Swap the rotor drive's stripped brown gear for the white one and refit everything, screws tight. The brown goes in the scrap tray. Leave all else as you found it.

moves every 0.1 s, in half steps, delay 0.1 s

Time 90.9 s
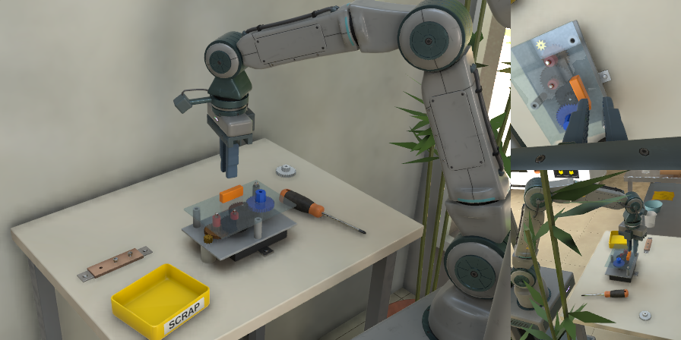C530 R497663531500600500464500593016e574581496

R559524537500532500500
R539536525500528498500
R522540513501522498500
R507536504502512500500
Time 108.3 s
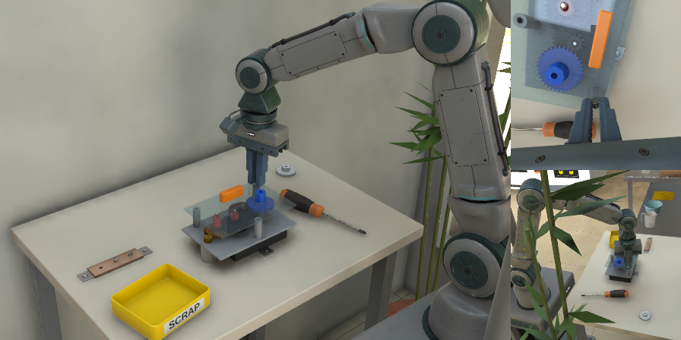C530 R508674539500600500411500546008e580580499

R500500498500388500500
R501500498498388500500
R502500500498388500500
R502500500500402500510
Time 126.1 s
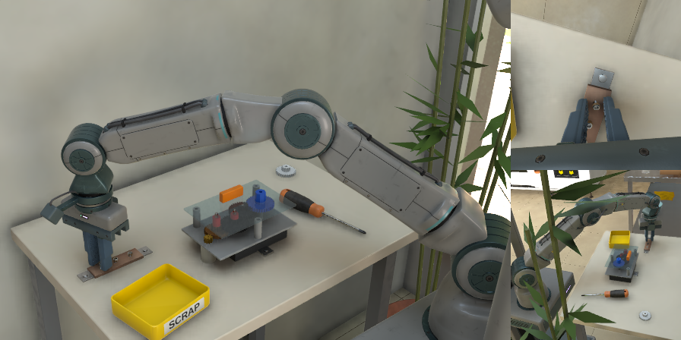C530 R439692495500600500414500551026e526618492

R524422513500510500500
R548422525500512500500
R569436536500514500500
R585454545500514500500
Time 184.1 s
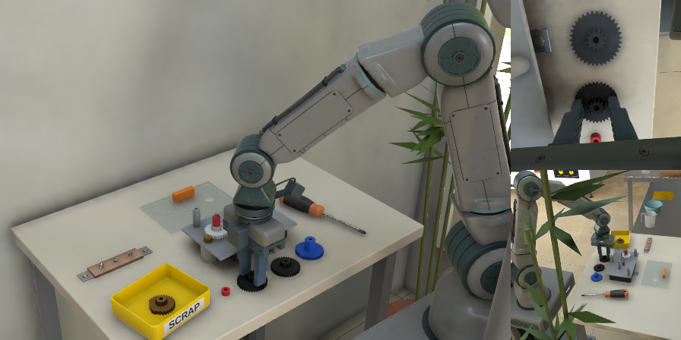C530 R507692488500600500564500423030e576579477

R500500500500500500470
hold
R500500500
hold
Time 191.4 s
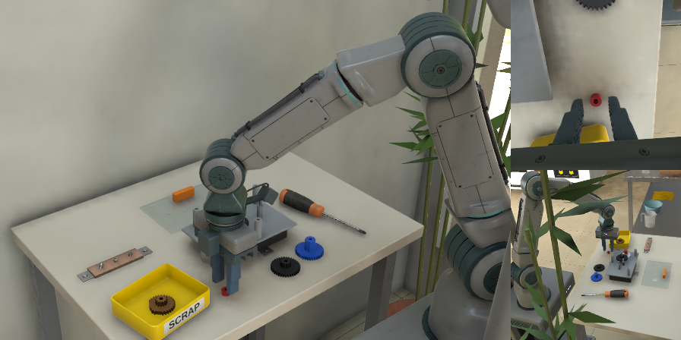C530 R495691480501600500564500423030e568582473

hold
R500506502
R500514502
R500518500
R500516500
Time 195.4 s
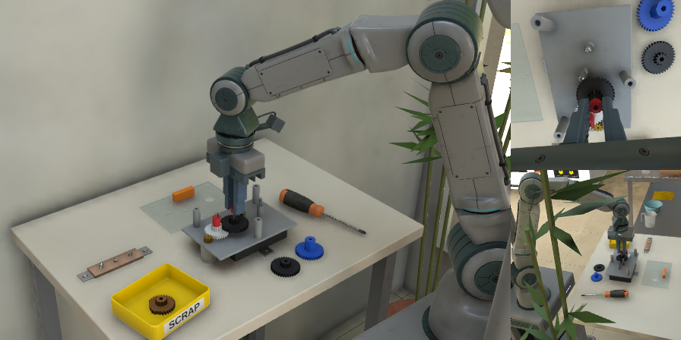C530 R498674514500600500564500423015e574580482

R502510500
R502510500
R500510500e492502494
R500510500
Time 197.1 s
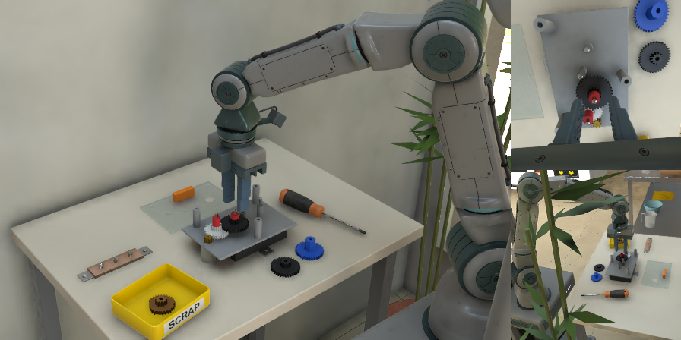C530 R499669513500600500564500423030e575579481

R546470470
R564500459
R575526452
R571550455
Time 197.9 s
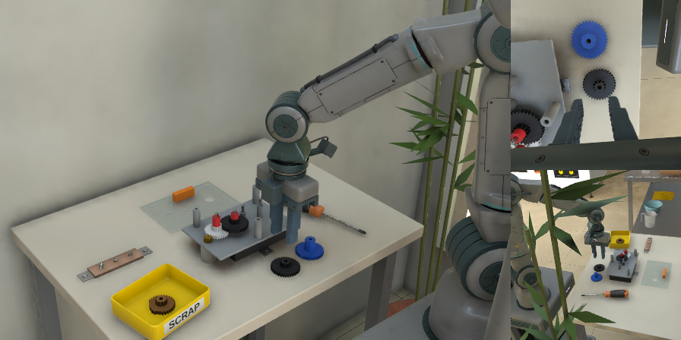C530 R521680499500600500564500423030e595575480

R503546497
R502522500
hold
hold
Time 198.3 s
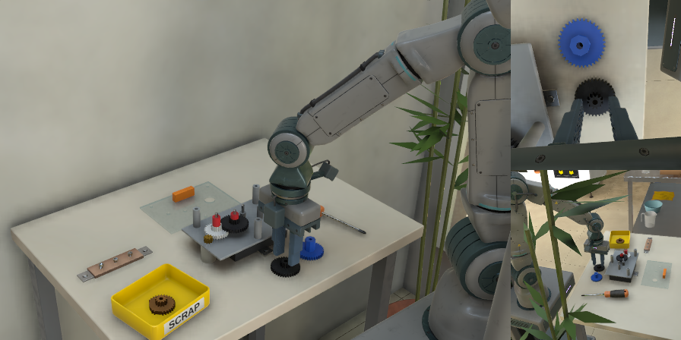C530 R522689498500600500564500423030e590575480

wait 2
R499506502
R499514502
R499518502
R500516500
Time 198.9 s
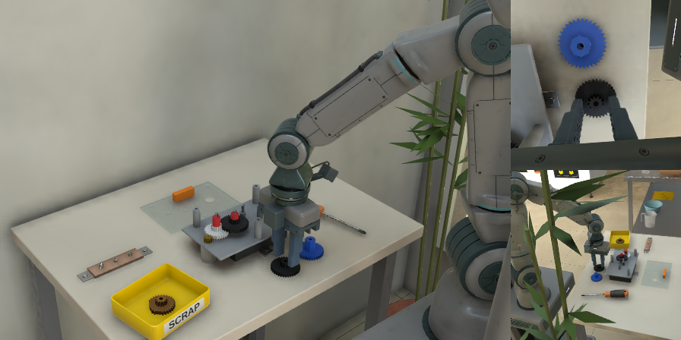C530 R522690499500600500564500423030e588576480

hold
hold
hold
R500500500500500500470
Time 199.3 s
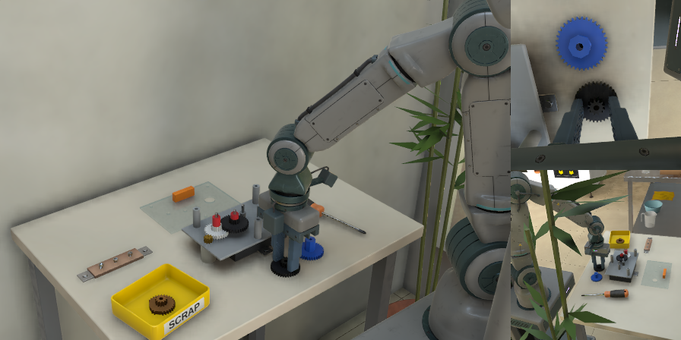C530 R522692499500600500564500423030e587576480

hold
hold
hold
R500492500
R500478500
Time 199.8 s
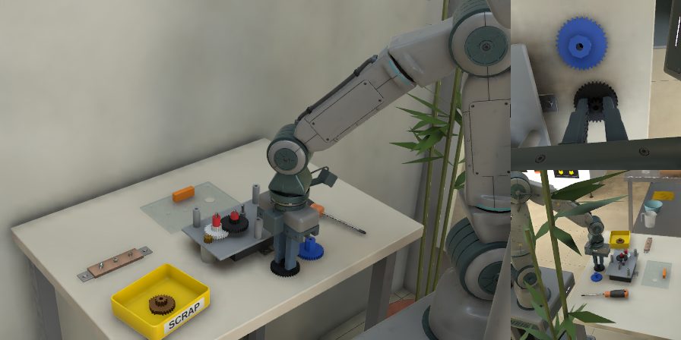C530 R522692499500600500564500423017e587576480

R500456500
R502430500
R499414504
R493412512
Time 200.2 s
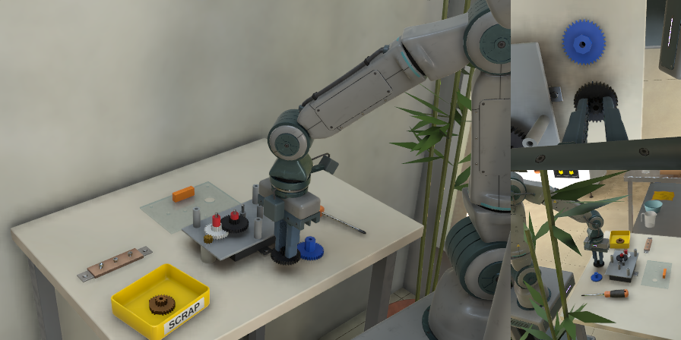C530 R522683498500600500564500423017e593575480

R478424526
R463442540
R450460556
R439478569
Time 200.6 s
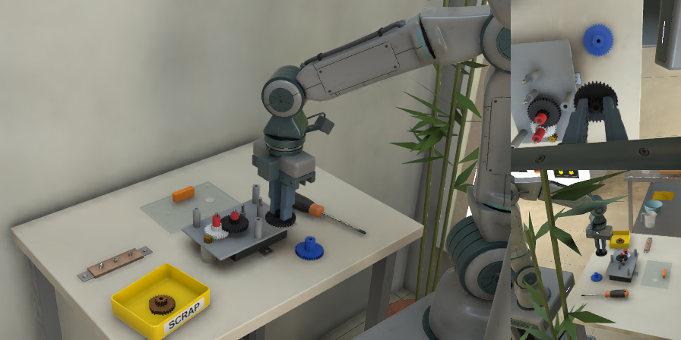C530 R517667504500600500564500423017e596575480

R437492571
R446504563
R460514547
R478528526e461510501
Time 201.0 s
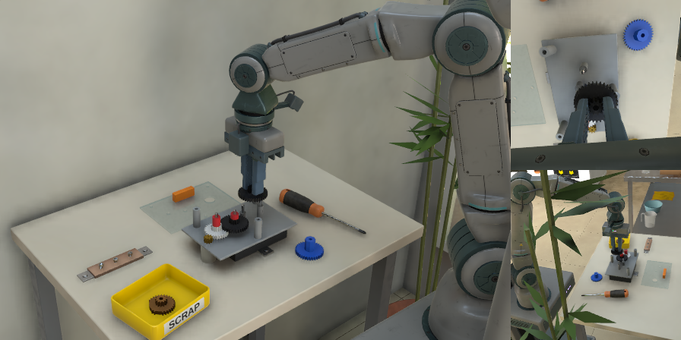C530 R505664518501600500564499423017e581577482

R491532513e474506496
R497526503
R500516502
hold
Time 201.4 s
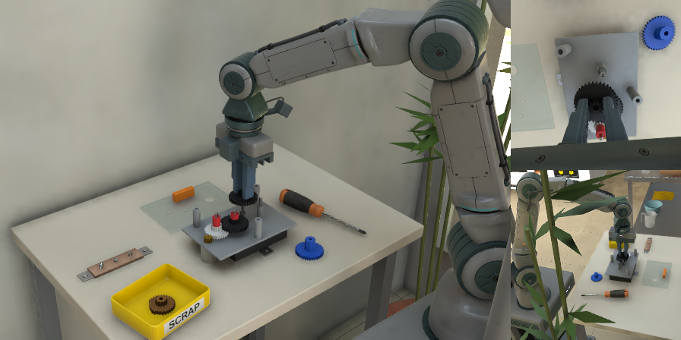C530 R502670522500600500564500423017e575579483

hold
R500500500
hold
R500500500500504500500
R500502500500508500500
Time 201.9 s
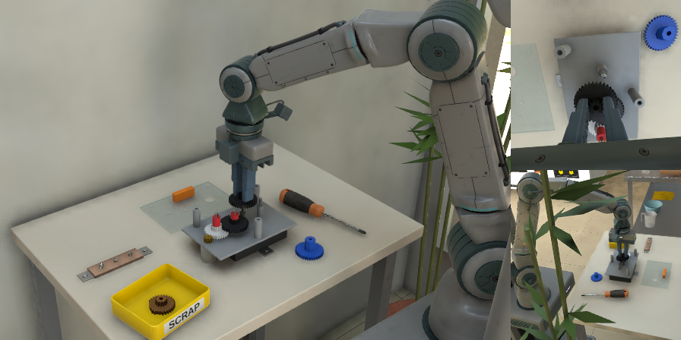C530 R502671522500600500564500423017e574579483

R500502500500510500500
R500502500500510500500
R500504500500508500500
hold
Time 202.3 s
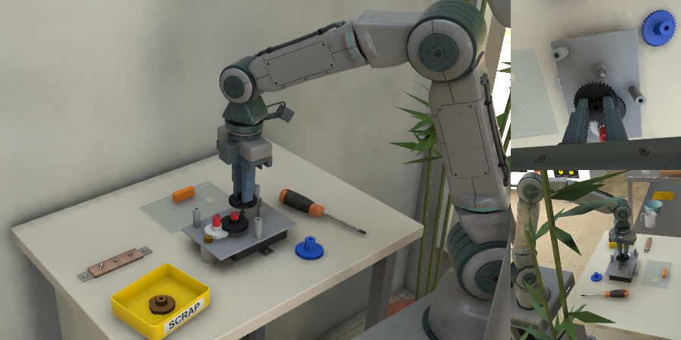C530 R502671522500600500558500419017e574579483

R500506498
R500508500
R500510500
R500510500
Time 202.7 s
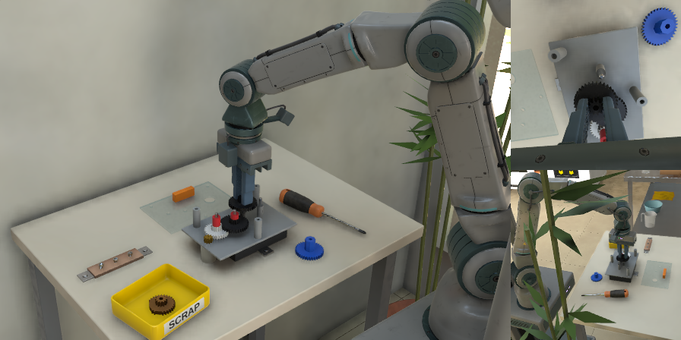C530 R502673522500600500557500418017e574579483

R500510500
R500510500
R500510500
R500510500
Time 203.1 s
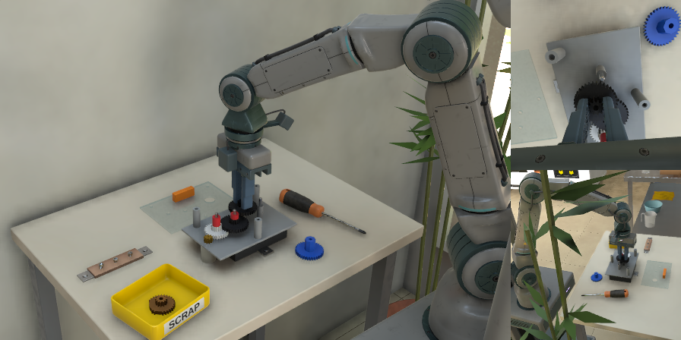C530 R502675522500600500557500418017e573580483

R500508500
R500506500
R500504500
hold
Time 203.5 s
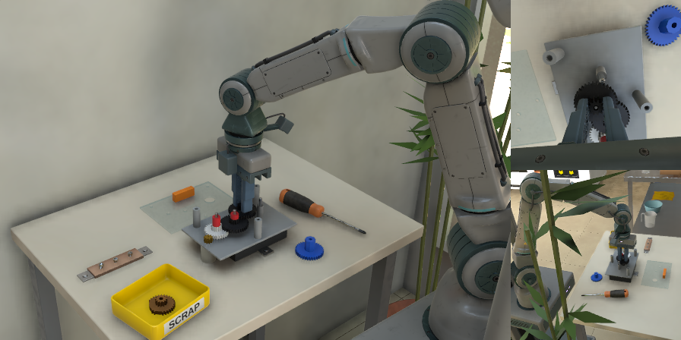C530 R502677522500600500557500418017e572580483

hold
R500500500500500500510
hold
hold
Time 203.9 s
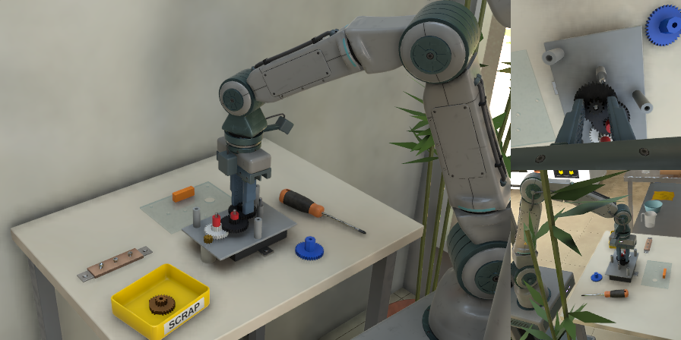C530 R502677522500600500557500418027e572580483

hold
R500498500
R500484500
R502464500500500500507
R508438498
R517422496500498500500
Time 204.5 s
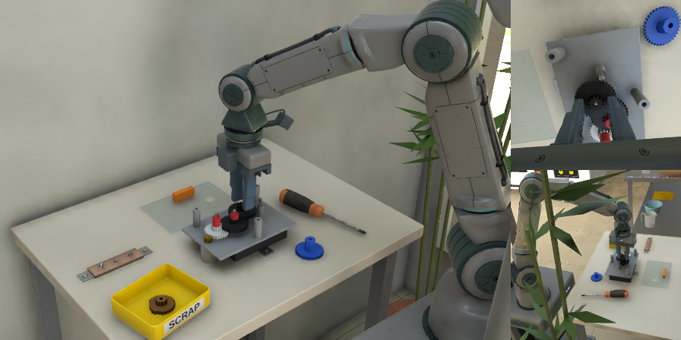C530 R502674522500600500557500418034e573579483

R538434488500496500500
R559460481500496500500
R582492475500496500500
R596518470500496500500
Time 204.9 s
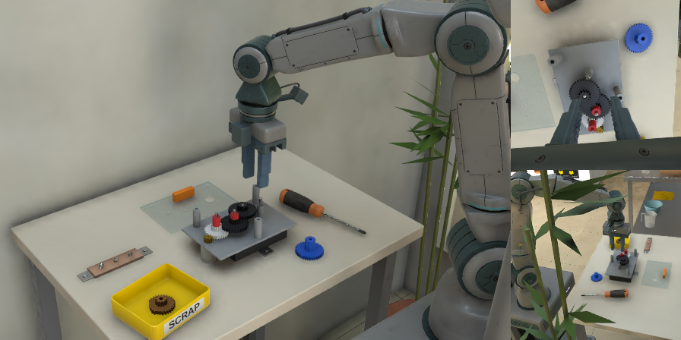C530 R509660519500600500559500419034e586576482

R594544470500496500500
R580566474500496498500
R559584481500496498500
R538590488500496500500
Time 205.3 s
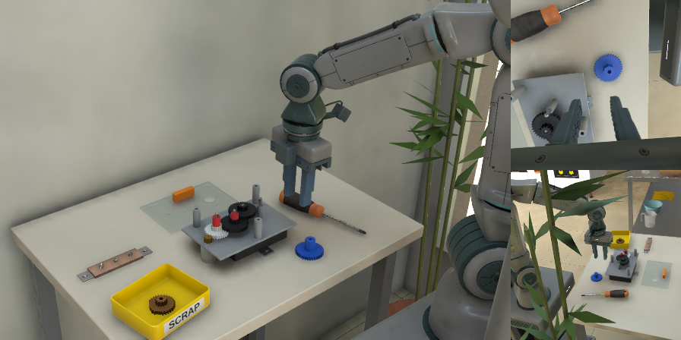C530 R528669513500600500561500421034e603574481

R519574493500496500500
R508552498
R502524500
R500508500
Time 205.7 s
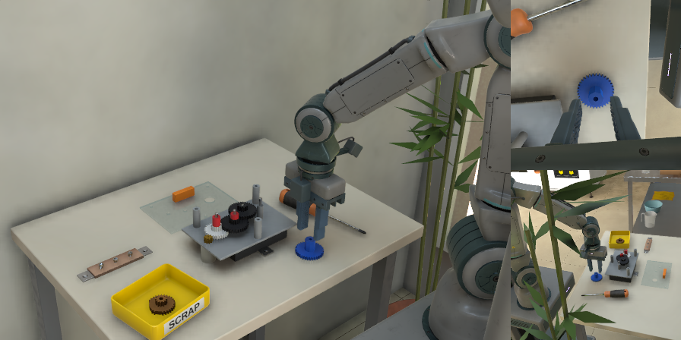C530 R534684511500600500564500423034e600574481

hold
hold
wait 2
R500508502
R500518502
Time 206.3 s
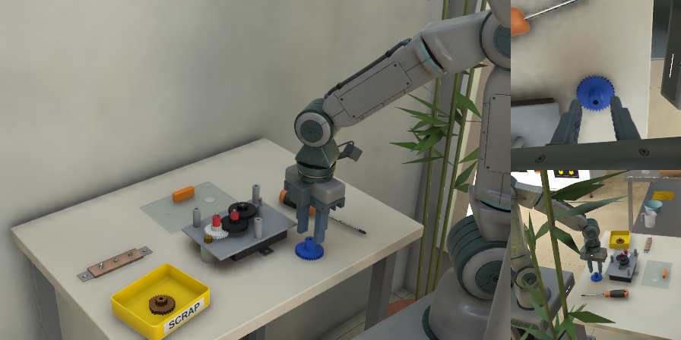C530 R534685511500600500564500423034e599574481

R500524502
R500522500
R500514500
hold
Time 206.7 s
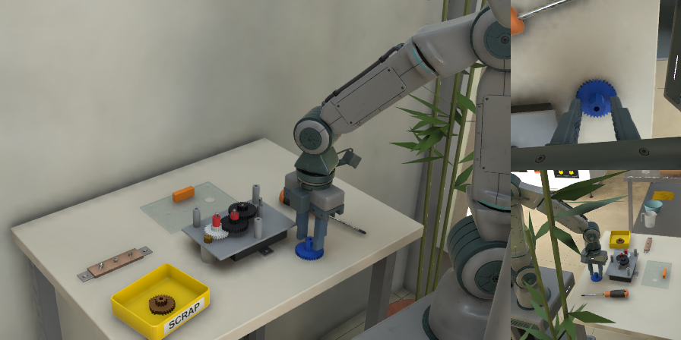C530 R534690512500600500564500423034e595575482

hold
R500500500500500500467
hold
hold
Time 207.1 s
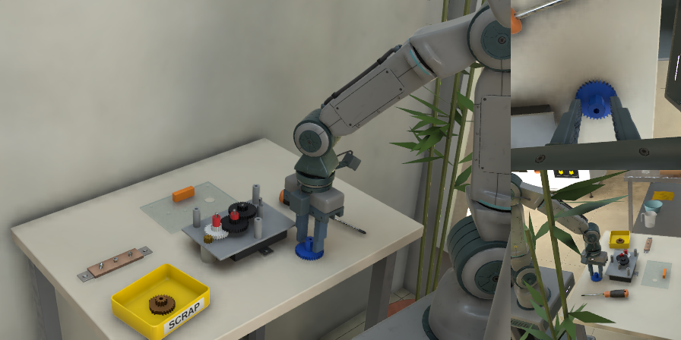C530 R534690512500600500564500423022e595575482

hold
R500496500
R500484500
R500466500
R502436500
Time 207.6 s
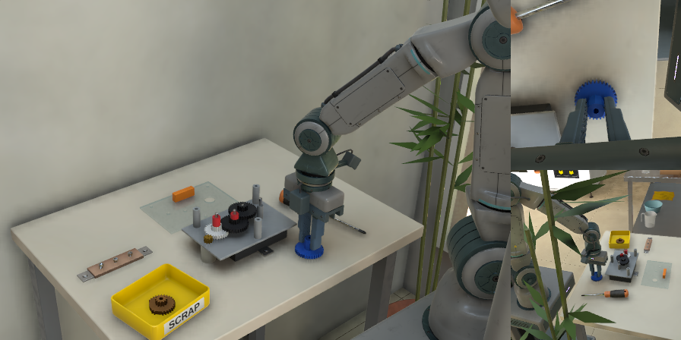C530 R534689512500600500564500423020e596575481

R500412500
R493402506
R484410510
R468436518
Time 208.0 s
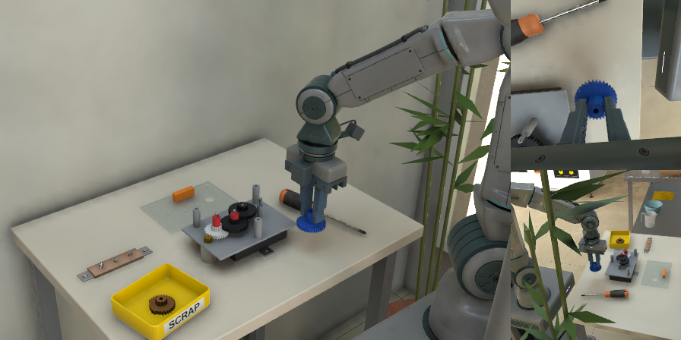C530 R533672512500600500563501423020e607574481

R453462526
R431482536
R418492543
R424504542
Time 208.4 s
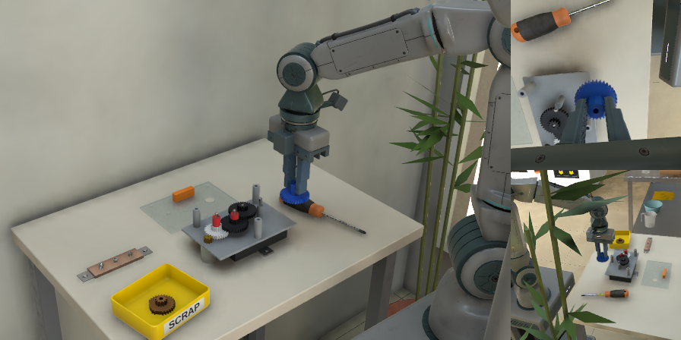C530 R523662517500600500563500423020e599574481

R442514533
R468522518
R484526508
R495518503e484504496
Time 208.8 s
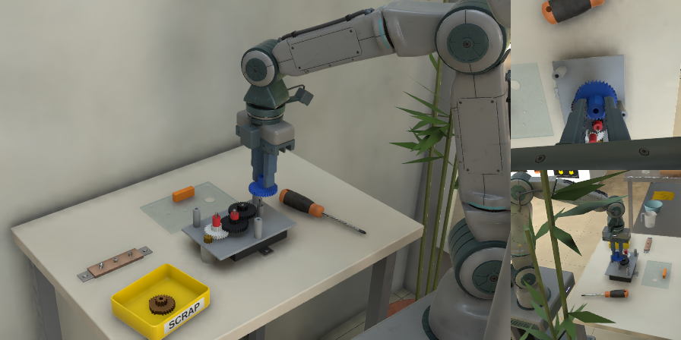C530 R511665524501600500563500423020e584577483

hold
hold
hold
hold
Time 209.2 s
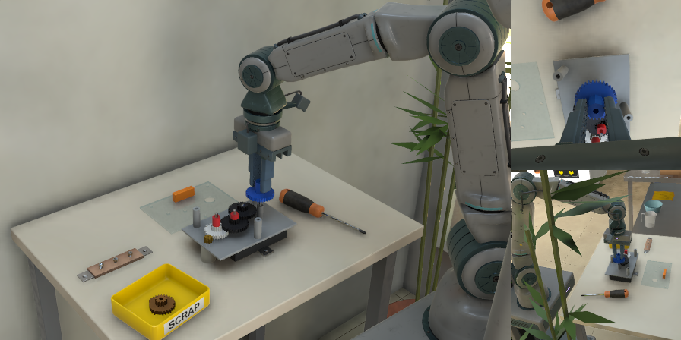C530 R510667525500600500563500423020e582577483

R500502500
R502504500
R502506500
R500504500
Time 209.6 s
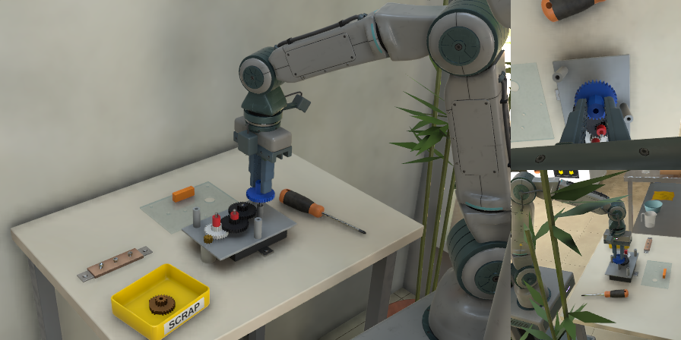C530 R510668525500600500563500423020e582577483

R500506500
R500508500
R500510500
R500510500
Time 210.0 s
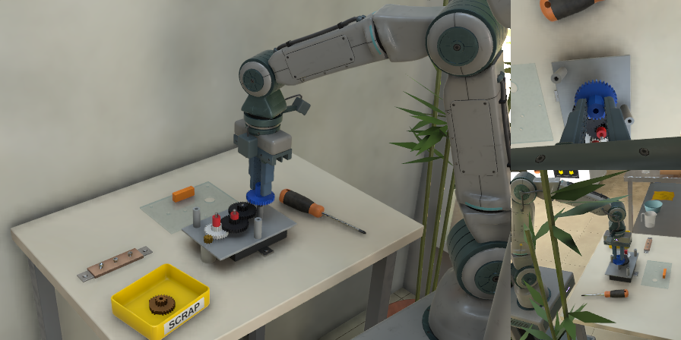C530 R510669525500600500563500423020e581577483

R500510500
R500510500
R500510500
R500510500
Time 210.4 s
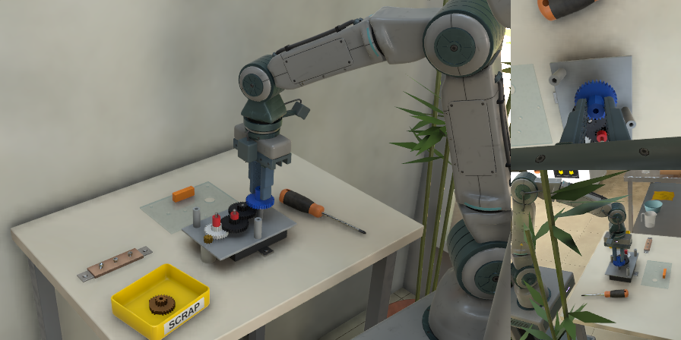C530 R510672525500600500563500423020e580577483

R500508500
R500506500
hold
hold
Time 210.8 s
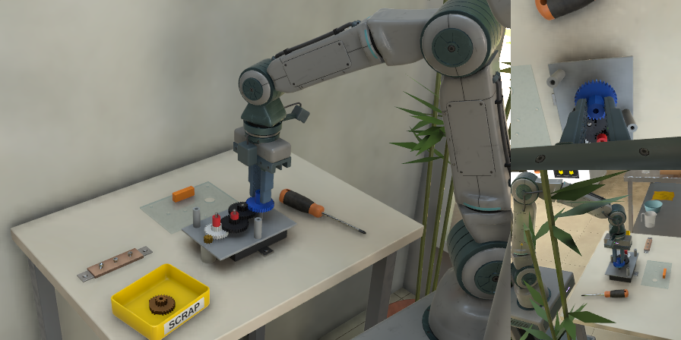C530 R510673525500600500563500423020e579578483

R500500500500500500510
hold
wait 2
R500498500
R502486500
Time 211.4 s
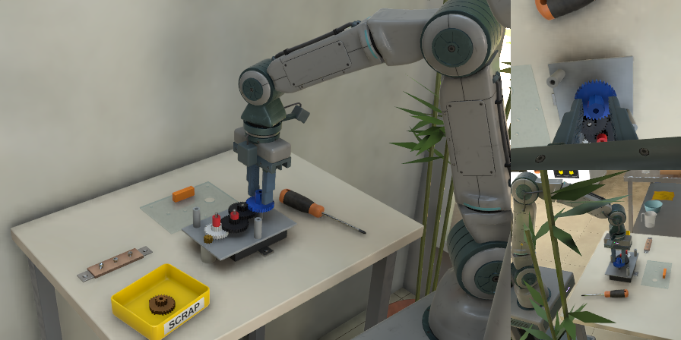C530 R510673525500600500563500423030e579578483

R500470502500500500496
R495460505
R486462512
R468478527
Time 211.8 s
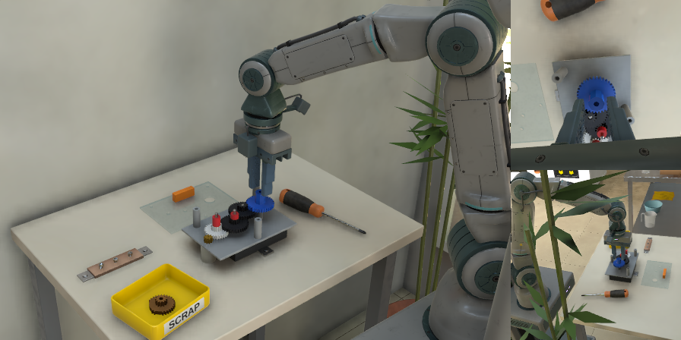C530 R510668525500600500563500423026e581577483

R447496542
R429516555
R422526561
R419530564
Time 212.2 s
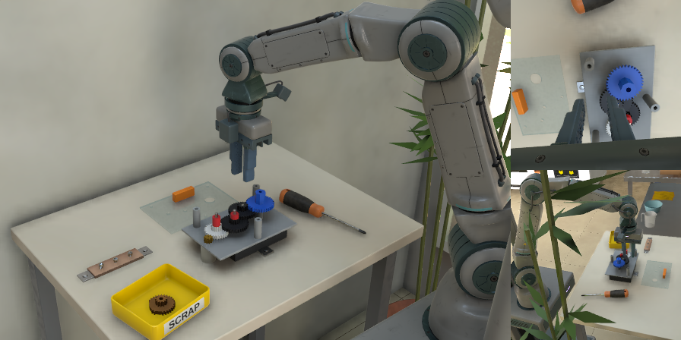C530 R499666533501600500563500423026e570581486

R419532564
R421534563
R423536563
R433546554
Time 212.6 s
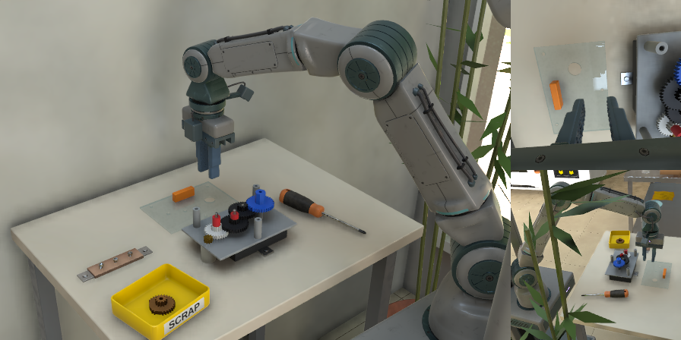C530 R482673547501600500563499423026e550593494

R447554542
R469550526
R486538512
R497520503
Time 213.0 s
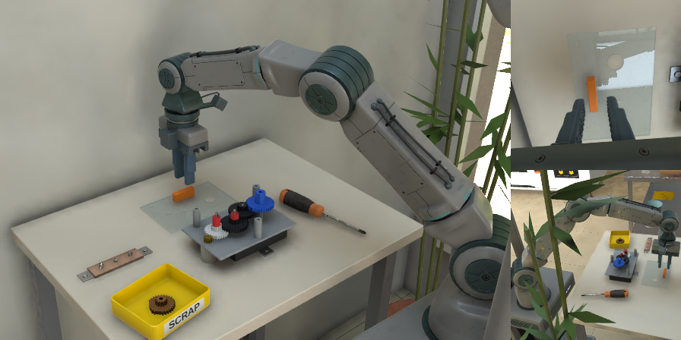C530 R471684556501600500563499423026e539605502

hold
hold
hold
hold
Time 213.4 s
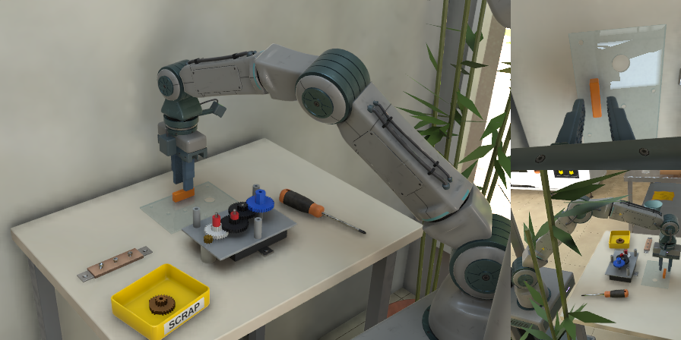C530 R471687556500600500563500423026e538606503

R500512500
R500524500
R500530500
R500528500
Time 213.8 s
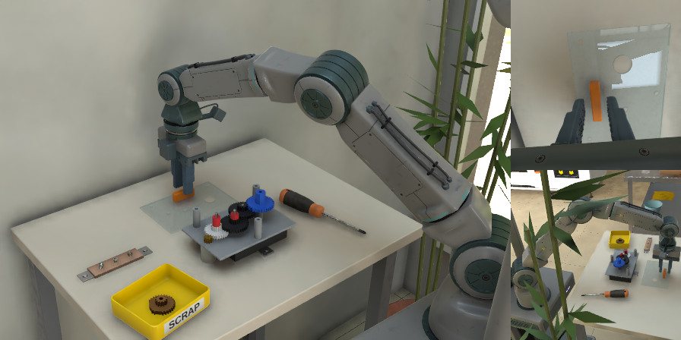C530 R470690556500600500563500423026e537607503

R500518500
hold
hold
R500500502500500500474
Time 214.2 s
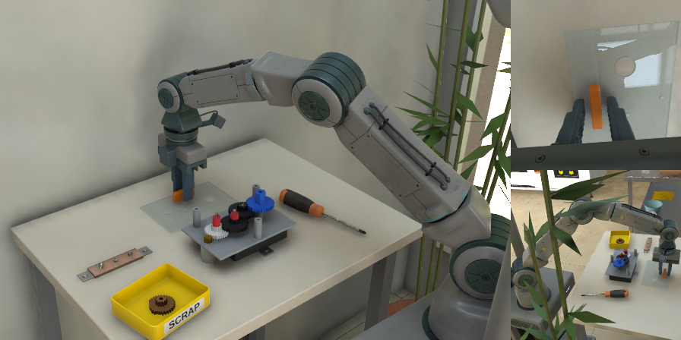C530 R470693556500600500563500423026e536608503

hold
hold
hold
R502496500
R502484500
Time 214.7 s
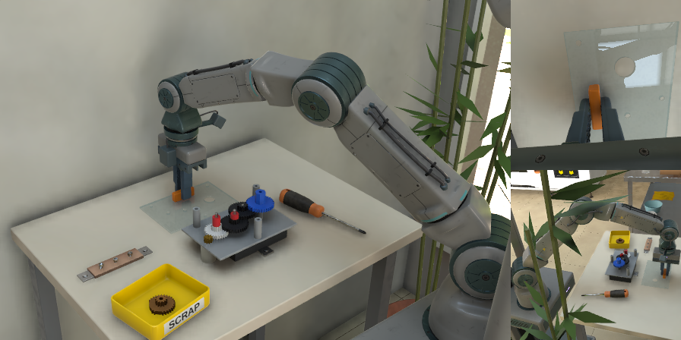C530 R470693556500600500563500423012e536608503

R501464498
R503436495
R508414490
R517404479
